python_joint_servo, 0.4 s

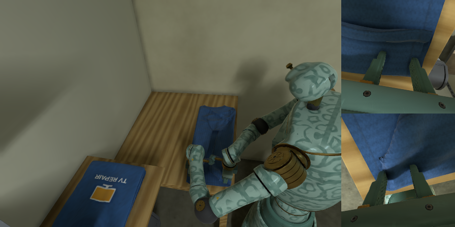R joints 52 -17 -82 81 83 -130 111, 313 159 22, 10 -3 -99, 41 -91 7, 40. L joints 52 47 -63 106 88 -105 -70, 458 246 18, 9 1 -100, -42 91 -3, 42. Torso joints 319. Base. Camera 34 758 1042, 55 -53 -64, -76 -64 -12
right.servo_j([0.900, -0.301, -1.429, 1.417, 1.444, -2.261, 1.934])
right.gripper.move(0.040)
left.servo_j([0.912, 0.823, -1.101, 1.848, 1.532, -1.829, -1.225])
left.gripper.move(0.042)
torso.move(0.319)
base.move(0.000, 0.000, 0.000)

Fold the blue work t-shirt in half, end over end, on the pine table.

right.servo_j([0.896, -0.300, -1.431, 1.409, 1.431, -2.247, 1.921])
left.servo_j([0.907, 0.823, -1.099, 1.842, 1.524, -1.817, -1.235])
